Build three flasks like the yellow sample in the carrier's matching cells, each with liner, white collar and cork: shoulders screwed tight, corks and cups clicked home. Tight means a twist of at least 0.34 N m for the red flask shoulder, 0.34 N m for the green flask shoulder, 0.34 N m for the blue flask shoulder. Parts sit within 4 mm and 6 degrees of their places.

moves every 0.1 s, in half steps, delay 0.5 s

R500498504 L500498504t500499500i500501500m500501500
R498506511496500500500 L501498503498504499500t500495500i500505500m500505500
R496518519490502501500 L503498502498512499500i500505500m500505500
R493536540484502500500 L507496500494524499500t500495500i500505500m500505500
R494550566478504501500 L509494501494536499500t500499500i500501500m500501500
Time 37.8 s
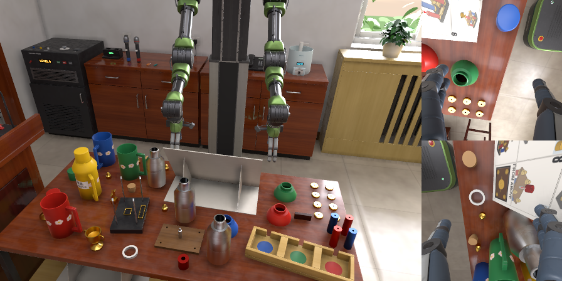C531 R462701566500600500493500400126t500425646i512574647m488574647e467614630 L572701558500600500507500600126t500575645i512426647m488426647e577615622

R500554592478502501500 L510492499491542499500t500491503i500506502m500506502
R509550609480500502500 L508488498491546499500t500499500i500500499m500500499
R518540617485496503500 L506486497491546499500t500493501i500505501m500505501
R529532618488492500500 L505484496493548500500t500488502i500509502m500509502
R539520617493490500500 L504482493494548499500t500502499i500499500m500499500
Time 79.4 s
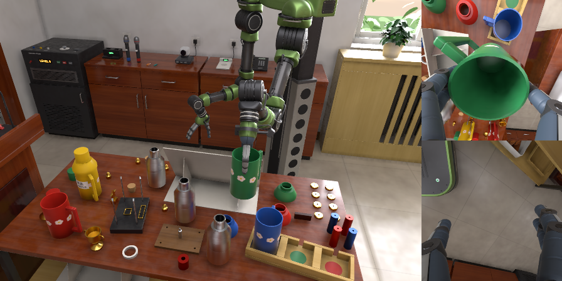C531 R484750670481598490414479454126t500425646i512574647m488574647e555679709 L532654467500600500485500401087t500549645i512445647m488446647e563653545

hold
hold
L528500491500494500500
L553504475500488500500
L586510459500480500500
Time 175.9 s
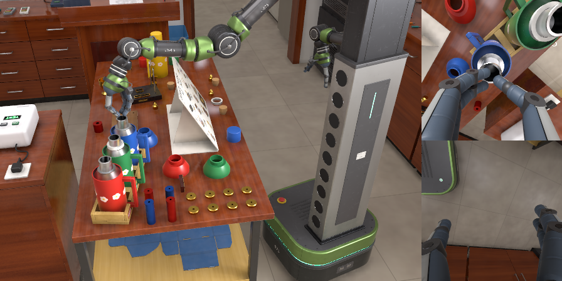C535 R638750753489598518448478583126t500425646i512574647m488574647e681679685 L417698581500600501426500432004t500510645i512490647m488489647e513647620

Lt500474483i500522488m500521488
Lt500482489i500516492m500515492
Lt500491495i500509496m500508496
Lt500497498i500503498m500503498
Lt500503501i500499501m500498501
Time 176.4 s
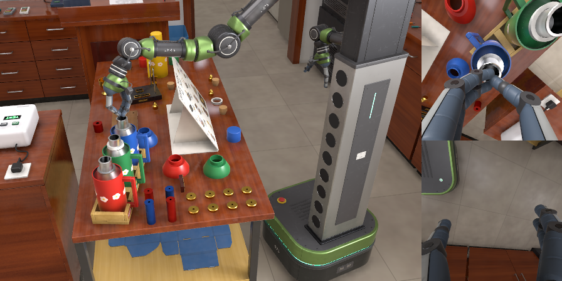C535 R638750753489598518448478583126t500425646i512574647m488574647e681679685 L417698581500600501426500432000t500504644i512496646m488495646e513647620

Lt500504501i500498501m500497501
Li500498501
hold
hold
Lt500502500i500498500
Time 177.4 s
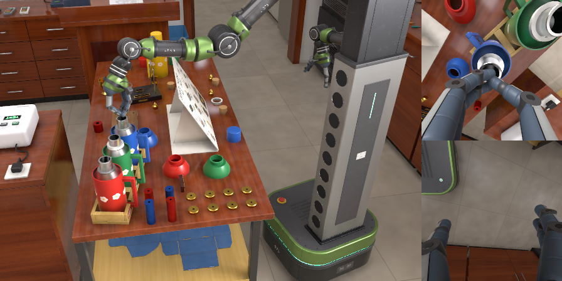C535 R638750753489598518448478583126t500425646i512574647m488574647e681679685 L417698581500600501426500432000t500503643i512497646m488496646e513647620

hold
hold
hold
hold
hold
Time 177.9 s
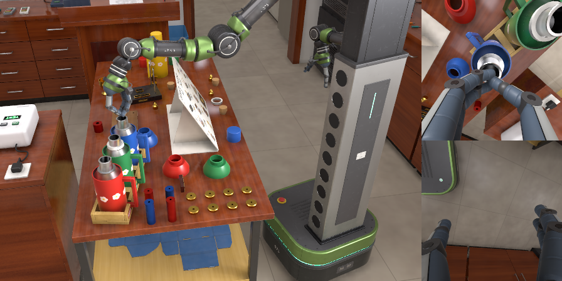C535 R638750753489598518448478583126t500425646i512574647m488574647e681679685 L417698581500600501426500432000t500503643i512497645m488495646e513647620

hold
hold
hold
Lt500499500m500501500
hold
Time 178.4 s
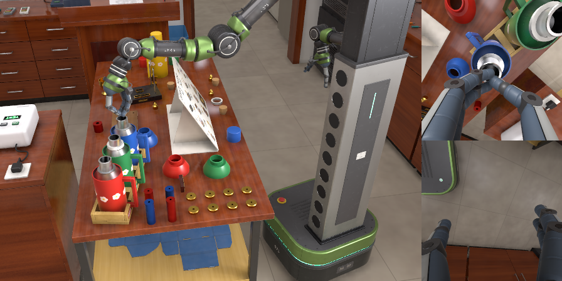C535 R638750753489598518448478583126t500425646i512574647m488574647e681679685 L417698581500600501426500432000t500505643i512495646m488495646e513647620

Li500501500
hold
hold
hold
hold
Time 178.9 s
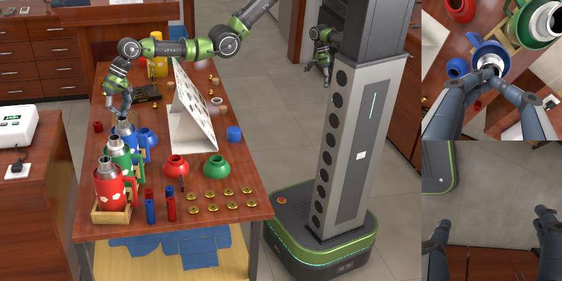C535 R638750753489598518448478583126t500425646i512574647m488574647e681679685 L417698581500600501426500432000t500505643i512495646m488495646e513647620

Lt500499500m500502499
Li500501499
Li500502499
hold
Lt500499500m500501500
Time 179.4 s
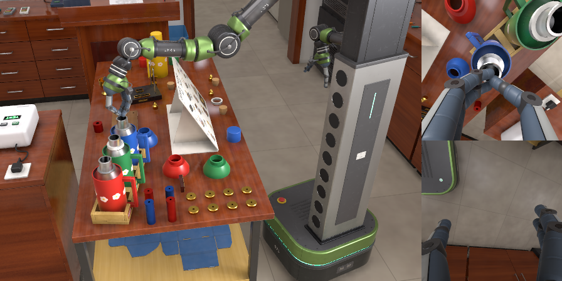C535 R638750753489598518448478583126t500425646i512574647m488574647e681679685 L417698581500600501426500432000t500505643i512495646m488495646e513647620

hold
Lt500498500
hold
hold
hold
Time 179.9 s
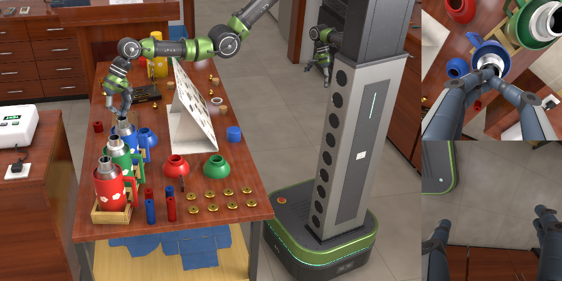C535 R638750753489598518448478583126t500425646i512574647m488574647e681679685 L417698581500600501426500432000t500504644i512496646m488495646e513647620

hold
hold
hold
hold
hold
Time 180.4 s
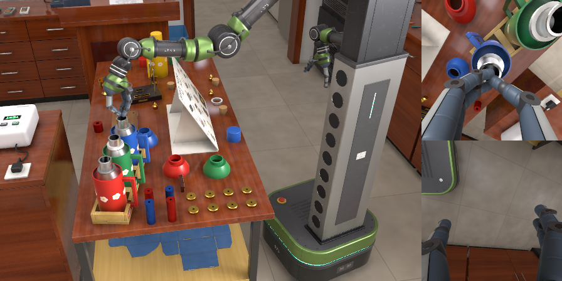C535 R638750753489598518448478583126t500425646i512574647m488574647e681679685 L417698581500600501426500432000t500504644i512495646m488495647e513647620

Li500503499
hold
hold
hold
hold
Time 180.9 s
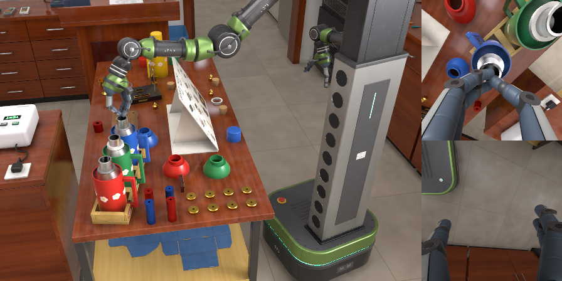C535 R638750753489598518448478583126t500425646i512574647m488574647e681679685 L417698581500600501426500432000t500504644i512495646m488495647e513647620

hold
hold
hold
hold
hold
